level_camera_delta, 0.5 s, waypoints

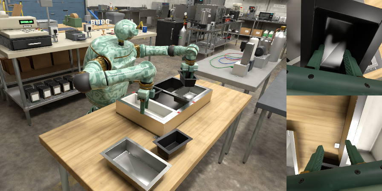R 37 514 866, 0 100 -1, 32 1 95, 50. L 350 516 1312, 1 100 1, 99 -1 11, 45. Base. Camera 1431, 3 45 89, 100 -6 0

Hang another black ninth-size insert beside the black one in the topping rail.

R500500500500500500500 L412500408500545501505 B500500500
